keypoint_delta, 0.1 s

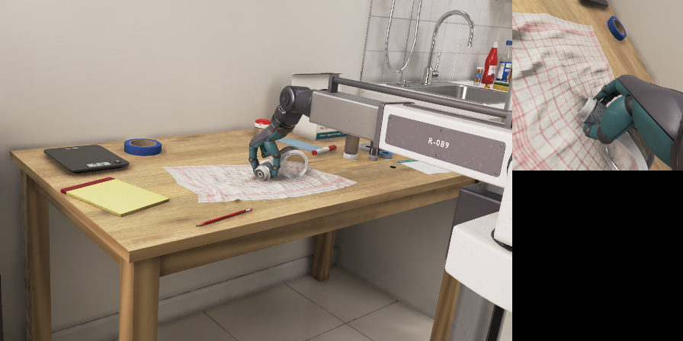R 63 436 1452, 18 98 2, -78 13 61, 41, tips 16 16 122, 24 73 123, 5 72 123, -8 28 67, -16 30 58. Camera 465, 3 29 96, 100 -9 0

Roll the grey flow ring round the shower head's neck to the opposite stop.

R517498490457512528479495509t502536488i498482496m500481493r500500498l500501500
